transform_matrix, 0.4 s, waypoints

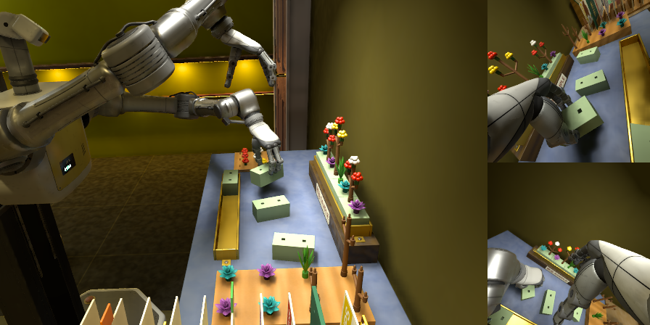R 648 67 380, 0 0 -100, 100 0 0, 104, tips 9 -10 133, 25 112 135, 7 113 135, -11 113 131. L 695 118 84, 5 -2 -100, -62 78 -5, 46, tips 13 -18 134, 26 -81 135, 7 -81 136, -11 -46 60. Base. Camera 640 -918 586, -2 91 -42, 100 0 -5
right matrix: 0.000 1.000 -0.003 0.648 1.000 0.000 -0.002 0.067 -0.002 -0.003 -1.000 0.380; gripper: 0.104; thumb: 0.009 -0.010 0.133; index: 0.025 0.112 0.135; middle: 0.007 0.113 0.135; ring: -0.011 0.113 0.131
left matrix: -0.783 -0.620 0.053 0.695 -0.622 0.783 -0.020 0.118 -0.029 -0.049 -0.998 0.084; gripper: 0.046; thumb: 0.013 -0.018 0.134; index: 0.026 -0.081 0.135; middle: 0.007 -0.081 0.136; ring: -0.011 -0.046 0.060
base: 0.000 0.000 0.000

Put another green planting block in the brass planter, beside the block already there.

right matrix: 0.000 1.000 -0.002 0.648 1.000 0.000 -0.002 0.067 -0.002 -0.002 -1.000 0.380
left matrix: -0.428 -0.899 0.096 0.632 -0.903 0.428 -0.023 0.079 -0.020 -0.097 -0.995 0.102; gripper: 0.032; thumb: 0.013 -0.036 0.131; index: 0.025 -0.072 0.134; middle: 0.007 -0.072 0.133
base: 0.000 0.000 0.001
